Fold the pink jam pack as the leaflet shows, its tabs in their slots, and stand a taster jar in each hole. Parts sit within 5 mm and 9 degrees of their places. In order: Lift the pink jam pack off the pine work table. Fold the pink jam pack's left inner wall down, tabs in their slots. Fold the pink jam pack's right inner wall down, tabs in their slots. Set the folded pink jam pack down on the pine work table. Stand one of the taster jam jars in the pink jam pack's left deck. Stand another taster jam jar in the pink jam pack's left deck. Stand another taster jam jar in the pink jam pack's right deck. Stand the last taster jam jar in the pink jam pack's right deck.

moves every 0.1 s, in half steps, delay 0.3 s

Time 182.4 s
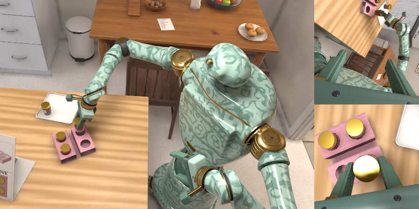C550 R441784444461591487469500595043e488724519 L541706357451564559468424556070e625711305

R500538500
R500536500
R502528501
R502516501
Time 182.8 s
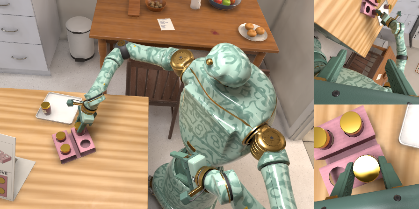C550 R441791444461591487469500595043e488727517 L541706357451564559468424556070e625711305

hold
hold
hold
R500500500500500500517
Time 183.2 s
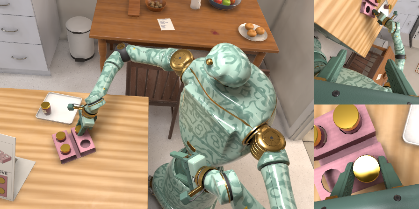C550 R441799444461591487469500595043e488730516 L541706357451564559468424556070e625711305

hold
hold
R502498501
R501488503
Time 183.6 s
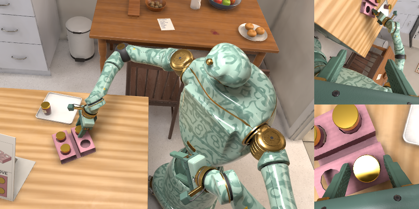C550 R441799444461591487469500595059e488730516 L541706357451564559468424556070e625711305

R499472502
R490458509500502500500
R471448523500506500500
R443454543500512500500
R416472567500516500500
